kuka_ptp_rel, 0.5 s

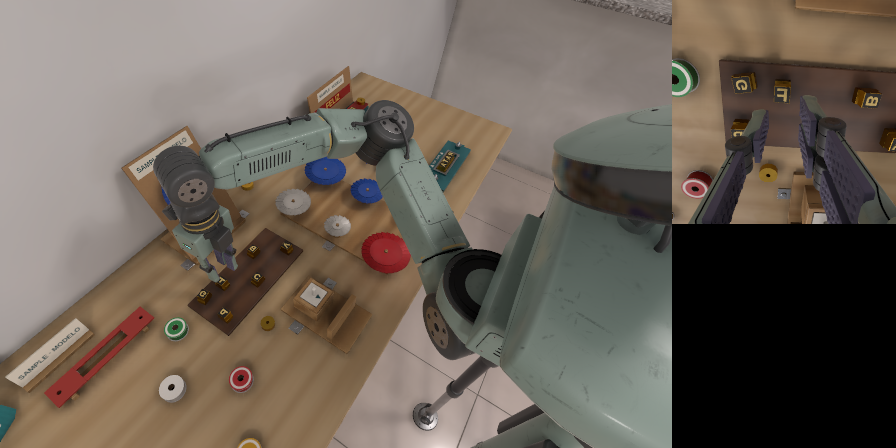R joints 41 110 -79 104 113 -96 -116, 672 122 949, -1 0 -100, 4 -100 0, 27. Torso joints 599. Base. Camera 293 351 1586, 30 -55 -78, -85 -52 4

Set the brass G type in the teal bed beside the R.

PTP_REL {A1 -7.09, A2 -2.24, A3 -3.90, A4 -3.68, A5 -3.58, A6 1.59, A7 -3.25}
SET_torso({t1 1.2})
